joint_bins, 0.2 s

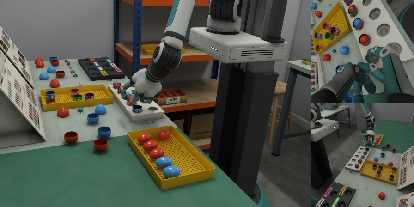R joints -42 46 102 -44 60 -25, 505 205 84, 21 -61 -76, -8 76 -64, 20, tips 0 29 98, 31 -10 147, 5 -12 115, -6 -11 115, -31 -10 147. Torso joints 714. Camera 815 1249 527, -32 -86 -39, -94 33 5

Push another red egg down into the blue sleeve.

127 130 114 150 127 131 36 128 128 128 128 128 128 128 128 128 128 128 128 128 128 128 128
